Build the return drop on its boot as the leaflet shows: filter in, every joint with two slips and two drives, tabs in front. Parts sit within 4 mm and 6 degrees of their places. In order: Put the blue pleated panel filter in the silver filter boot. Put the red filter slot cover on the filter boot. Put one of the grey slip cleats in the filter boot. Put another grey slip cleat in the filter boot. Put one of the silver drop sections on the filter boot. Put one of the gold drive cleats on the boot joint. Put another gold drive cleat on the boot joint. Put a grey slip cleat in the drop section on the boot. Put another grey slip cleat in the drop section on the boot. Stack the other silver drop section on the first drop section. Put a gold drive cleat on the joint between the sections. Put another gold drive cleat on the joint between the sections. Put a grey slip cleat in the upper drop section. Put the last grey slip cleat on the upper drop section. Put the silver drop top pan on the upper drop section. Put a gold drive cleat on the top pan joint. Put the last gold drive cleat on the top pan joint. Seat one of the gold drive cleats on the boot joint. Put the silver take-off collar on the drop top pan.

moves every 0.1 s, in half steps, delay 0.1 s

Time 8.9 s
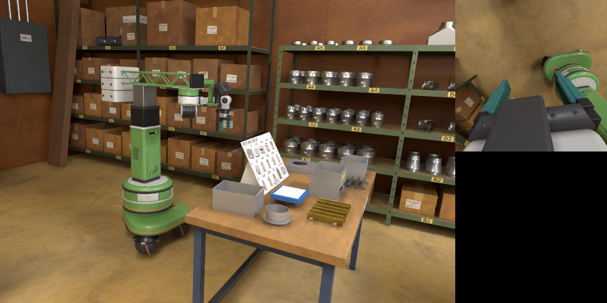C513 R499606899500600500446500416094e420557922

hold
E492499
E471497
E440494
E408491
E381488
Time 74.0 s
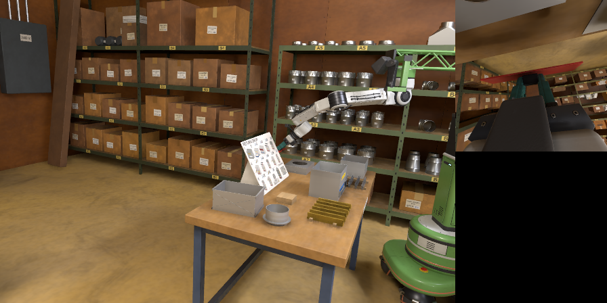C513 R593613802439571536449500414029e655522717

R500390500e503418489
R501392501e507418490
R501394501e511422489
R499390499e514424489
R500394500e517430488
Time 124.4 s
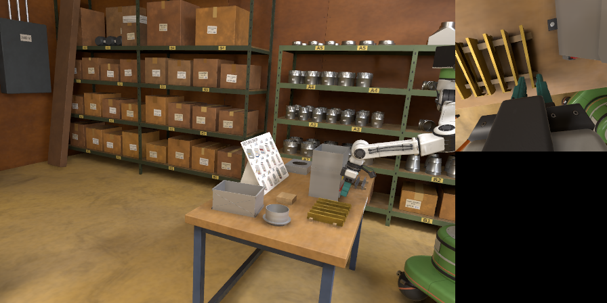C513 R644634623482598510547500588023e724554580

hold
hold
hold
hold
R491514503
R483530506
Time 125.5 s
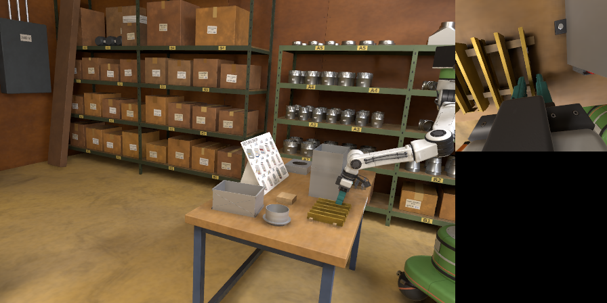C513 R640646625482598510546500589023e721559585

hold
hold
R502498499500502500477
hold
hold
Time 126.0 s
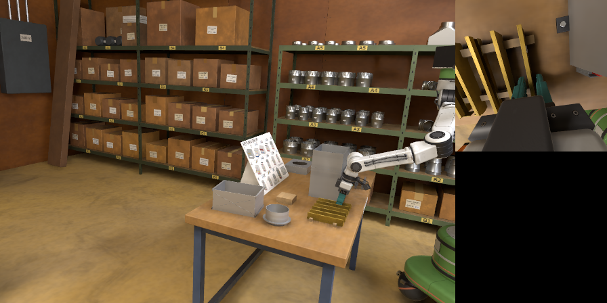C513 R640648624481598510547500588023e721560586

hold
hold
hold
hold
R500500500
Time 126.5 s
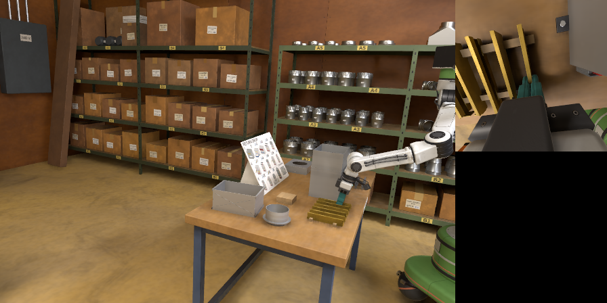C513 R640648624481598510547500588006e721560586

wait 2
R500478500
R500454500
R505438496
R515436490e512460470
R531426480
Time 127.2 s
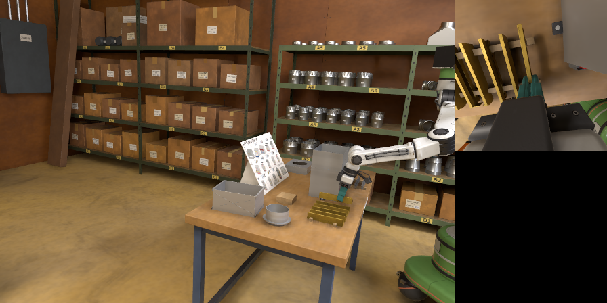C513 R642636624481598510547500588006e723555581

R543418473
R546420470
R545424471
R545424471e543454465
R546420470e545450466
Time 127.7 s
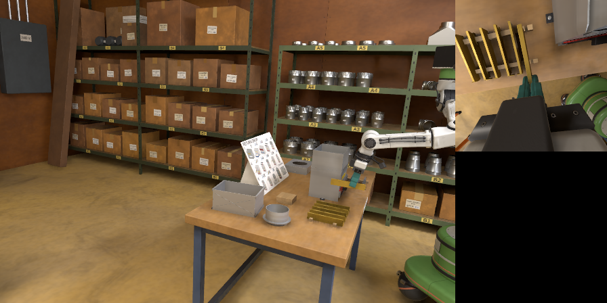C513 R653616616481598510547500588006e735543570

R542426474e543454471
R533438479
R520456486499500498500
R512472491
R505484496
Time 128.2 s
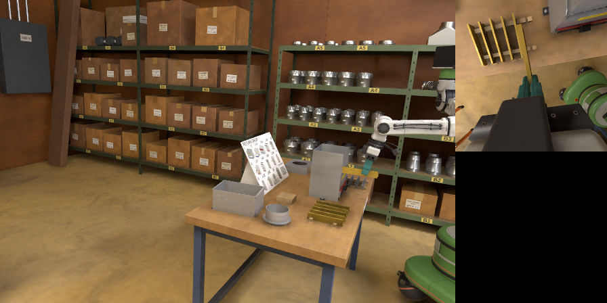C513 R661602611482598509547500588006e743534565

R502492499
R500496500
hold
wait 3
R507512519
R516526539
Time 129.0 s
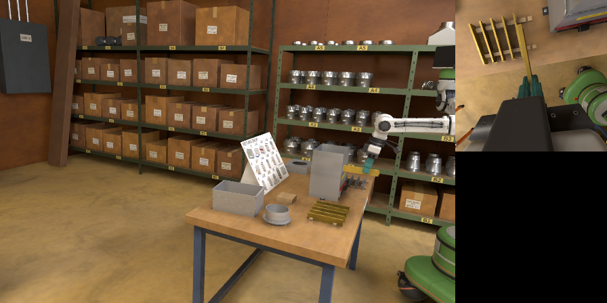C513 R661601611482598509547500588006e743535565

R523534556
R526536559
R527538560e486520509
R525538557e485520510
R520530548
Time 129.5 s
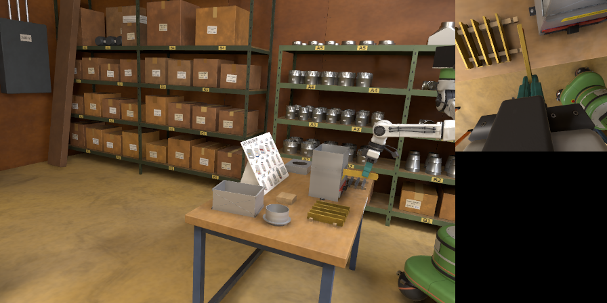C513 R667610625482598509547500588006e740540567

R513522536
R506510521
R497502510
R493498505
R492500503
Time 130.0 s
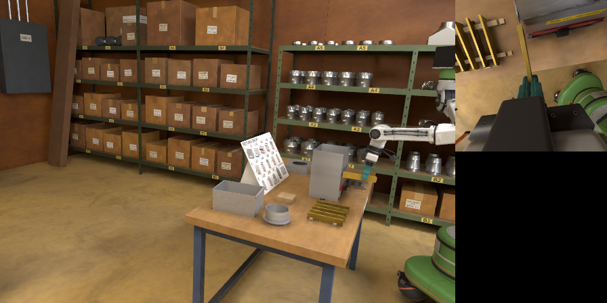C513 R669614632482598509547500588006e737543569

R492500503
R491498505
R491498505
R491500505
hold
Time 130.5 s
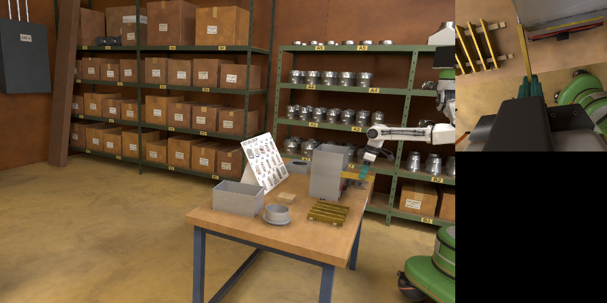C513 R667614633482598509547500588006e735543570

R498498501
hold
hold
hold
R483500511
R465500520
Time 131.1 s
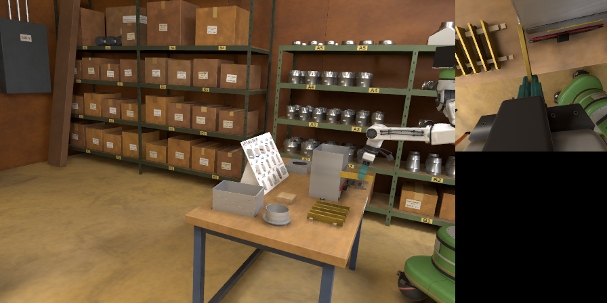C513 R666614633482598509547500588006e733544571

R454500526
R451500524
R457500522503500501500
R468500516e472496517
R484500508500500500500e484494508
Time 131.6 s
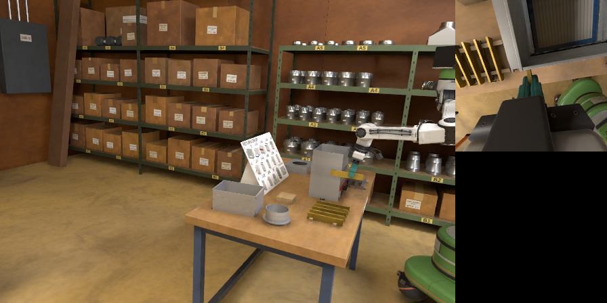C513 R655615640482598511547499588006e723545576

hold
hold
R500498500
hold
R500498500500500500510
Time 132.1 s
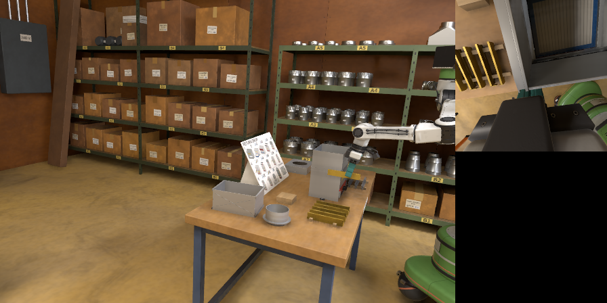C513 R653615640482598510547499588006e722544577

hold
hold
hold
hold
R501500502
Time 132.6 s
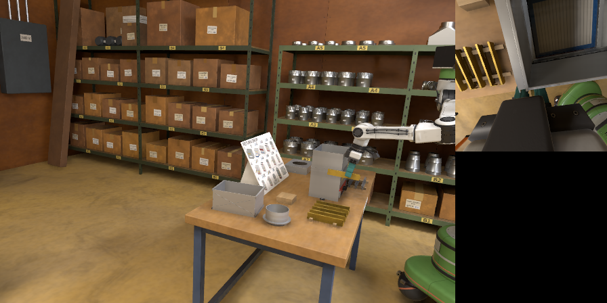C513 R653615640482598510547499588016e722544577

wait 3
R509480495
R522462490
R540462481
R552476474500500500484
R564486470
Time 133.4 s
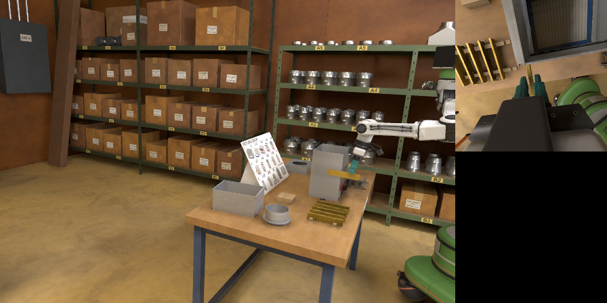C513 R659608637482598510547499588016e729541572

R567494469e563488468
R555504475
R538516482
R518532491
R502544499500500500500
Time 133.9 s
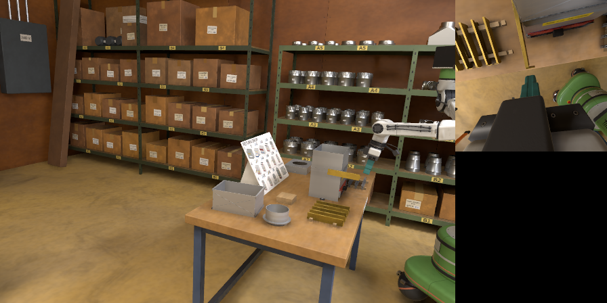C513 R672609631482598510547500588000e740540567

R475532513503500508500
R452514526506500517500
R436502534510500520500
R430500536512500521500e477522517
R434500535512500521500e479522518
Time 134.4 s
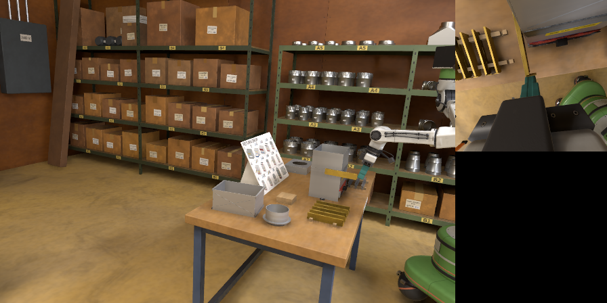C513 R664615636473595514547500588000e739548570

R441498530509500518500e483524517
R455498523504500511500e482520515
R471498515502500506500e481508511
R486498509
hold
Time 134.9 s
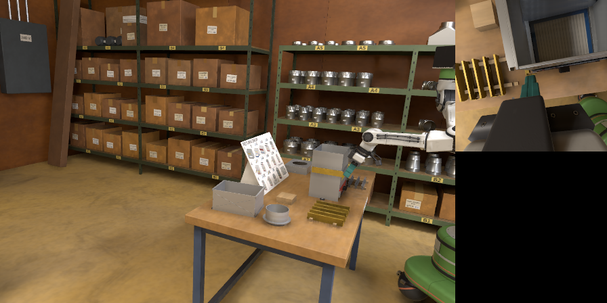C513 R650615643461590521547500588000e732552574

R500500500
hold
hold
R523500487
R545500473499500498523
R551506453495500491500
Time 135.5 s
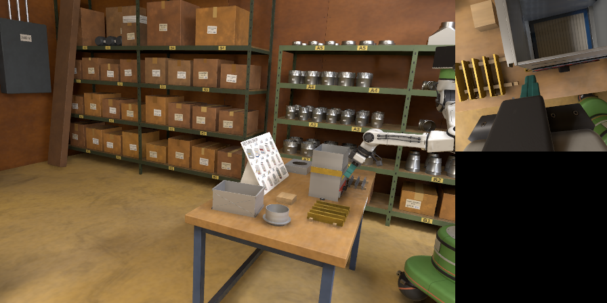C513 R655615640462590520547500588000e737552572

R538518441492500484500
R504532430490500480500
R468542425490500480500e469486507
R438550431492500484500e448496521
R428554439493500488500e441508530
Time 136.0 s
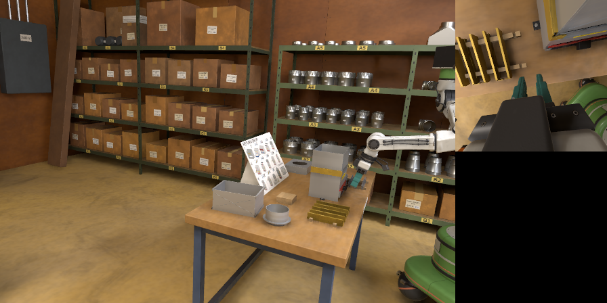C513 R652624623476596513547500588023e735549572

R433552452495500491500
R444544463495498493500
R459532475
R474524486497500499500
R489514493
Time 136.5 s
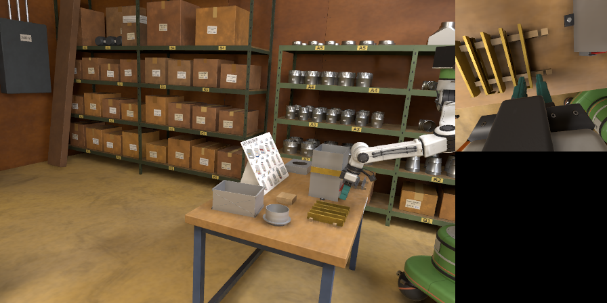C513 R639635614482598510547499588023e724553580

hold
hold
hold
hold
R491514505
R482530509
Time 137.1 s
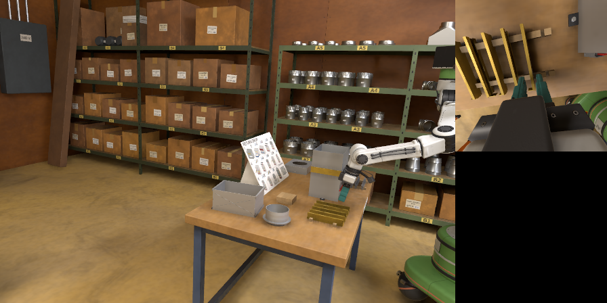C513 R638637614482598510547500588023e723554581

R480542510
R485542506
R492538503e489514517
R499530503
R500514500
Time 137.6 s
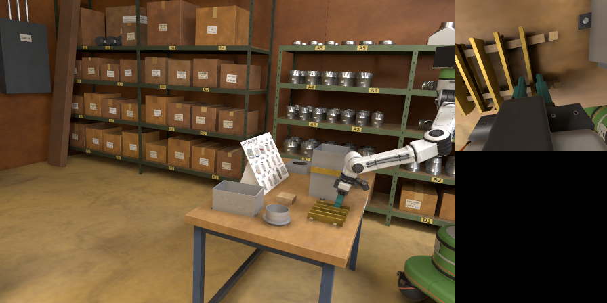C513 R635647615482598510547500588023e719559586

hold
R500500500
R502500499500500500477
hold
hold
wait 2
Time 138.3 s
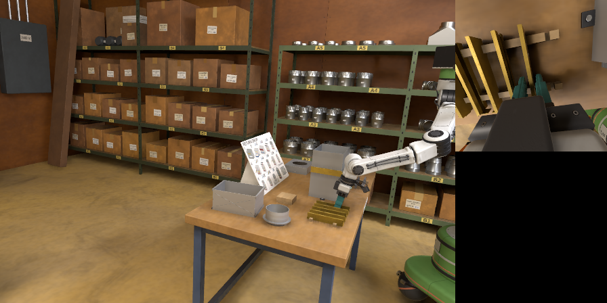C513 R635648615482598510547500588013e719560586

hold
hold
hold
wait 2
R498476501
R500456500
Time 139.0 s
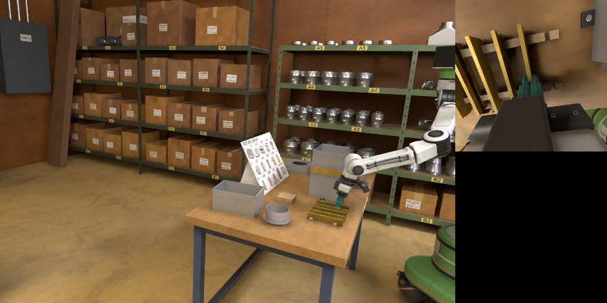C513 R635646615482598510547500588006e719559586

R506448500
R518454502
R543456507
R568454511e549470454
R587450515e560466450
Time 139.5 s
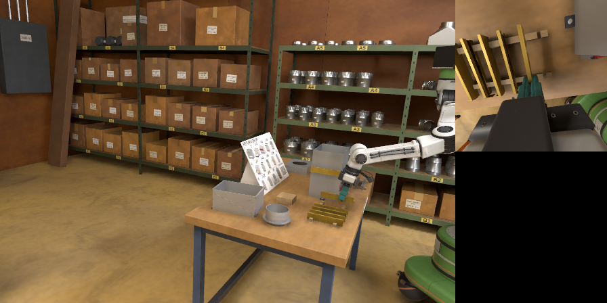C513 R644634616481598509547501588006e727552577

R592448517e564470455
R596448522e565474461
R594448529e558470466
R589446539e545468473
R583448550
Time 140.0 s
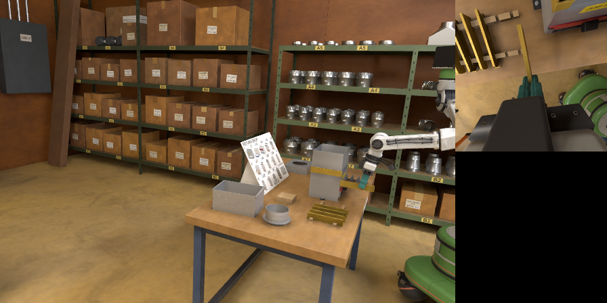C513 R668620623481598509547501588006e742544567

R571448565
R559450578
R543452588
R530454591
R521458584e436492524
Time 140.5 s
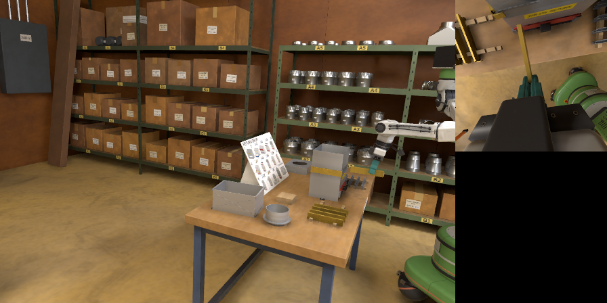C513 R682607643481598509547500588006e737541568

R515466569e441490524
R509476548
R504484528
R503490514
R503496508
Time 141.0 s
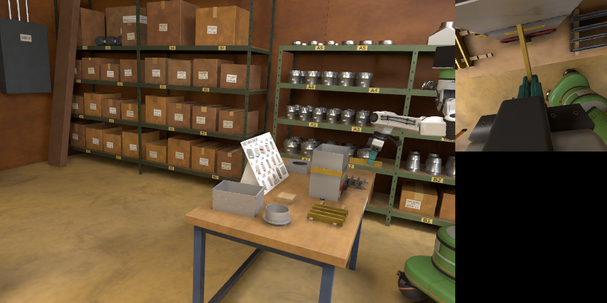C513 R684601654482598510547500588006e728540572

hold
hold
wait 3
R506508517
R514518533
R519526546
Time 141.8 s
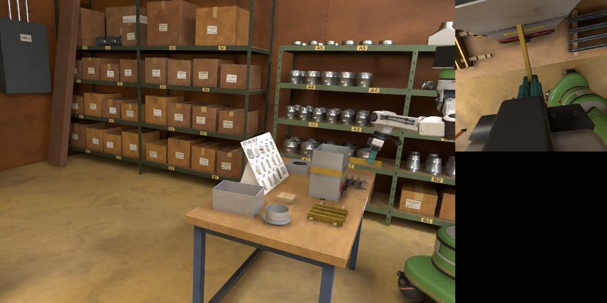C513 R685602657482598510547500588006e725542575

R521528550
R524530553
R524530553
R524530553
R522528547
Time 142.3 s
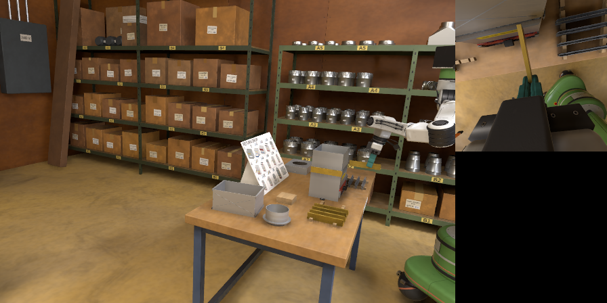C513 R690609669482598510547500588006e718549582

R518522538
R513514529
R502508516
R495502508
R493500505
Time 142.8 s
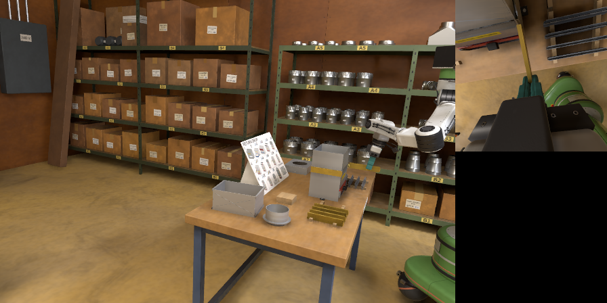C513 R694615678482598510547500588006e713556590

R493498505e492494503
R491498505
R491498503
R491500505
R493500505
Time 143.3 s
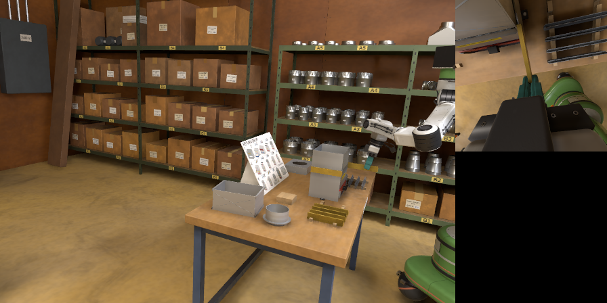C513 R692615679482598510547500588006e711555591

hold
R498498501
hold
hold
hold
R484500508
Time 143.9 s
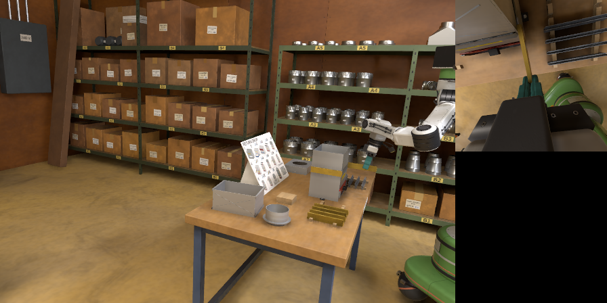C513 R691615680482598510547500588006e710555592

R466500517
R454500526
R452500526
R457500522500502500500
R468500516
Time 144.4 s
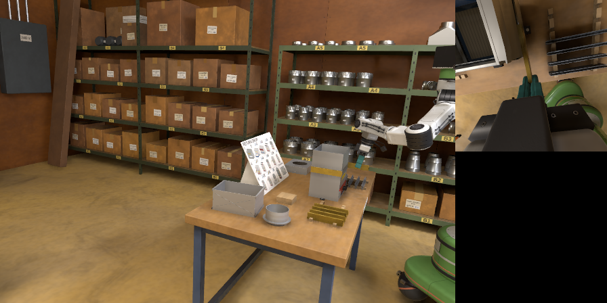C513 R680615685482598510547500588006e705555598

R482500509
hold
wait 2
R502500499500500500510
hold
hold
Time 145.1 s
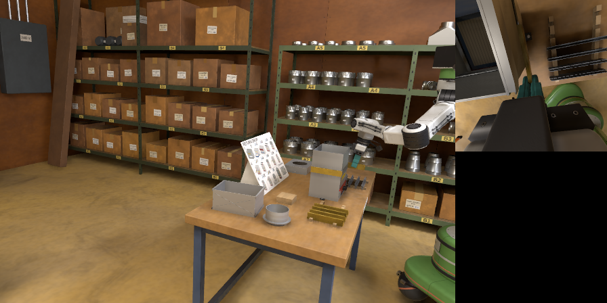C513 R678615686482598510548500588006e704555599

hold
R500498500
hold
hold
hold
R509480495e499486492
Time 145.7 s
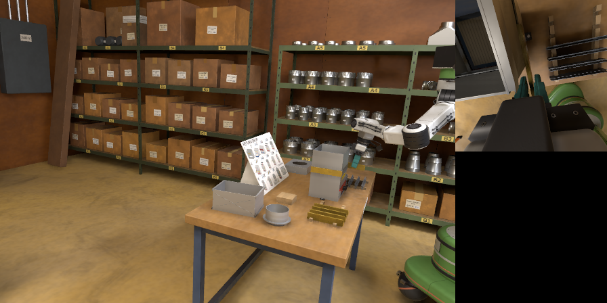C513 R678615686482598510548500588016e704555599

R519462489e501478485
R537464480e513484472
R553478470500500500484e525492465
R563486462e534494460
R563492462e538496458
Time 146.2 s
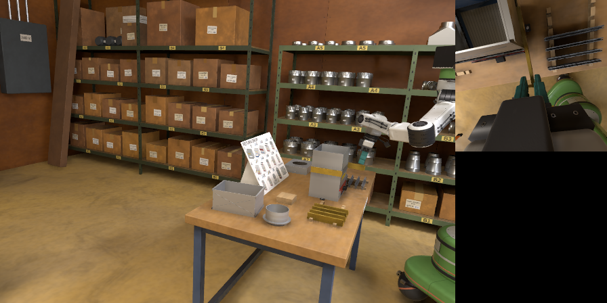C513 R689608680481598510548500588016e708551592

R551504470
R537516480
R520532490
R502544499500500500500
R475534513505500507500
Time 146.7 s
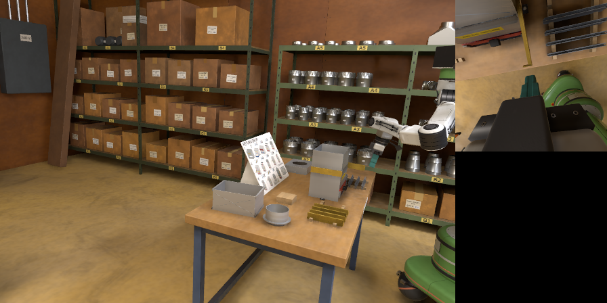C513 R696613675481598510548500588000e715554587

R450512527507500514500
R436500534510500520500
R430500536510500522500
R434500535512500521500e490508514
R442498532511500517500
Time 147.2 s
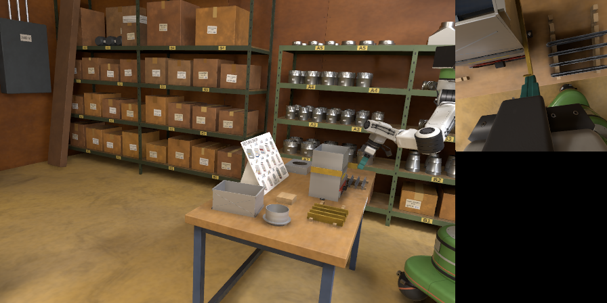C513 R681615684466592518548500588000e713558591

R455498523507500512500
R472500517
R486500507
hold
R500498500
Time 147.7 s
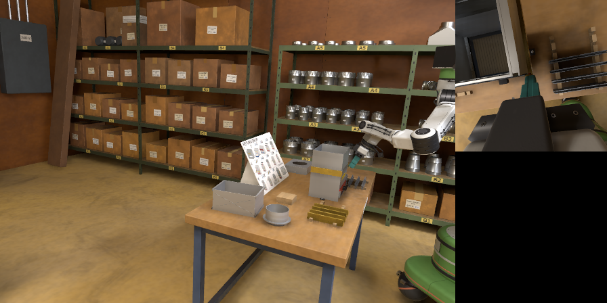C513 R674615687461590521548500588000e711559593

hold
hold
R521500488
R545500477500500500522
R562500471495508498500
R564500472490516497500
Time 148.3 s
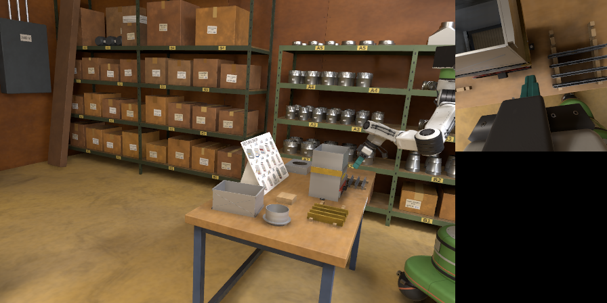C513 R680615684461590521548500588000e714559591

R556502479485524495500e494468485
R543504490483530494500e475464501
R530504500481532494500e462466514
R524502506481532494500
R518500513480532492500
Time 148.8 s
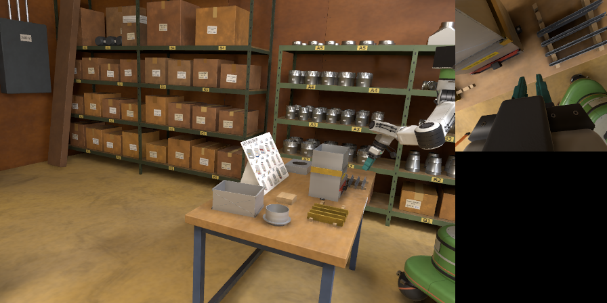C513 R692616681470594516568509573022e712552588

R512500515480534492500
R508498516481534494500
R507496519481532494500
R505496519481532494500
R503494520483532494500
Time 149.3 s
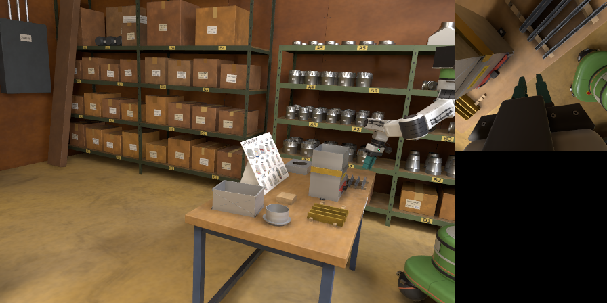C513 R695616685479597507587516547022e700545599

R501496521483532494500e458470554
R499496526481532494500
R496500529481534494500
R493504533481534494500
R485510535481532494500
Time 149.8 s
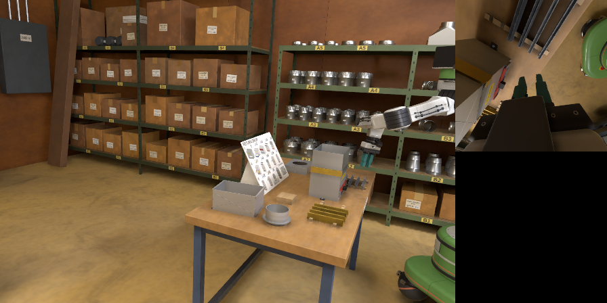C513 R694615692485599494598516512022e687538617

R481516541481532494500
R477524547483532494500
R473530553483532494500
R467536555481532494500
R465540556482532496500e489506596
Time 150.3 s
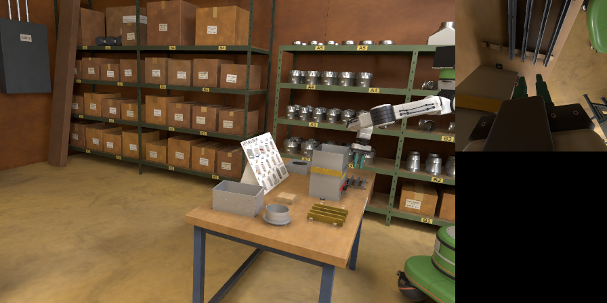C513 R689621704487598483598511484022e682538634

R466542553483532495500
R469540548483532495500
R475534537485528495500
R481526528488522496500
R484522521493514498500
